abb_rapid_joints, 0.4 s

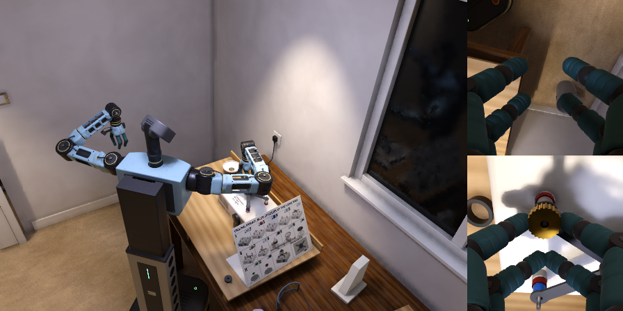R joints 69 70 -71 104 83 -91 163, 456 -344 232, 0 0 -100, -64 -77 0, 21, tips 18 -19 131, 19 18 131, -19 5 126, -19 -6 126. L joints 116 92 -88 124 -74 113 96, 331 372 399, 0 0 -100, 49 87 0, 28, tips 19 22 131, 19 -22 131, -19 -21 131, -19 21 131. Torso joints 757. Base. Camera -1129 -682 1607, 77 20 -60, 27 -96 3
T_ROB_R: MoveAbsJ [68.9,70.4,-70.8,104.4,83.1,-90.8,162.6], vmax, fine, tool0;
T_ROB_R: g_MoveTo 20.9;
T_ROB_R: Set_thumb [18.4,-18.8,130.5];
T_ROB_R: Set_index [18.6,18.3,130.9];
T_ROB_R: Set_middle [-18.6,5.4,126.1];
T_ROB_R: Set_ring [-18.6,-5.7,126.3];
T_ROB_L: MoveAbsJ [115.8,91.9,-88.1,124.4,-74.3,113.0,96.1], vmax, fine, tool0;
T_ROB_L: g_MoveTo 27.8;
T_ROB_L: Set_thumb [18.6,22.1,130.7];
T_ROB_L: Set_index [18.6,-21.9,130.7];
T_ROB_L: Set_middle [-18.6,-21.3,130.6];
T_ROB_L: Set_ring [-18.6,21.5,130.8];
Set_torso [756.6];
Set_base [0.0,0.0,0.0];

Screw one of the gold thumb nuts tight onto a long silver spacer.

T_ROB_R: MoveAbsJ [71.5,72.3,-74.0,104.9,84.2,-89.8,133.2], vmax, fine, tool0;
T_ROB_R: g_MoveTo 32.2;
T_ROB_R: Set_thumb [18.4,-25.8,130.7];
T_ROB_R: Set_index [18.6,25.4,131.3];
T_ROB_R: Set_middle [-18.6,14.2,127.6];
T_ROB_R: Set_ring [-18.6,-14.7,127.7];
T_ROB_L: MoveAbsJ [115.9,91.8,-88.0,124.4,-74.3,113.0,96.1], vmax, fine, tool0;
T_ROB_L: g_MoveTo 27.9;
T_ROB_L: Set_thumb [18.6,22.4,130.7];
T_ROB_L: Set_index [18.6,-22.5,130.8];
T_ROB_L: Set_middle [-18.6,-21.7,130.7];
T_ROB_L: Set_ring [-18.6,21.3,130.5];
Set_base [-0.1,0.0,0.0];
